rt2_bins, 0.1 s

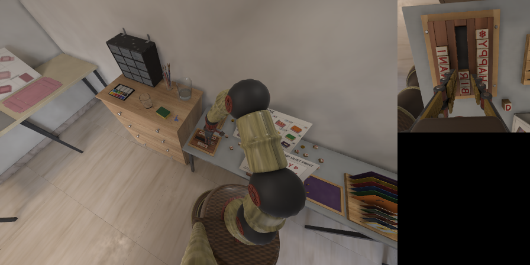R 510 176 61, 0 0 -100, 94 -35 0, 31. Base. Camera 46 202 960, 50 6 -86, 12 -99 0

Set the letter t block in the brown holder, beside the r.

0 129 121 135 128 128 106 181 128 128 128
